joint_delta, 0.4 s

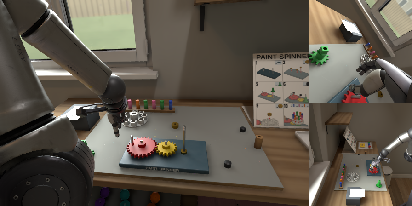R joints 161 -16 -33 141 106 -32 -111, 386 -264 103, 0 0 -100, 99 -14 0, 35, tips 13 15 105, 20 63 106, 6 63 105, -8 34 55. Torso joints 694. Base. Camera -146 -245 435, 87 -25 -43, -30 -95 -6

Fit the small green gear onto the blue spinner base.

R541505701498586561420501t500500500i500500500m500500500r500500500
